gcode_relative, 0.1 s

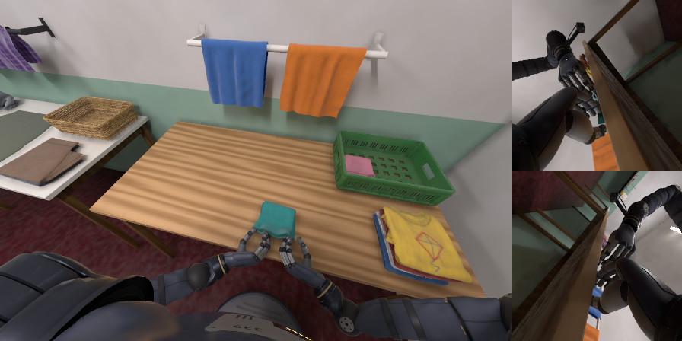R 358 -56 39, 96 26 4, -26 97 0, 24, tips 15 27 125, 21 67 126, 4 66 126, -13 67 122, -28 69 109. L 353 63 39, 98 -21 3, 21 98 1, 24, tips 15 -27 124, 21 -66 126, 4 -67 125, -12 -67 122, -28 -69 109. Base. Head 14 48. Camera 126 19 625, 65 16 -74, 24 -97 0

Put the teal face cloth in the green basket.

T1 G91 G1 X-8.1 Y-1.8 Z2.0 A0.0 B0.0 C0.0 S28.1
T1 M100 (thumb) 0.0 -2.8 0.0
T1 M100 (index) 0.0 2.3 -0.4
T1 M100 (middle) 0.8 3.2 0.2
T1 M100 (ring) 0.0 3.5 -0.3
T1 M100 (little) 0.0 2.8 0.0
T2 G91 G1 X-8.7 Y1.1 Z0.9 A0.0 B0.0 C0.0 S28.3
T2 M100 (thumb) 0.0 3.1 0.0
T2 M100 (index) 0.0 -3.1 0.0
T2 M100 (middle) 0.5 -2.7 -0.8
T2 M100 (ring) 0.0 -2.9 0.0
T2 M100 (little) 0.0 -2.8 0.0
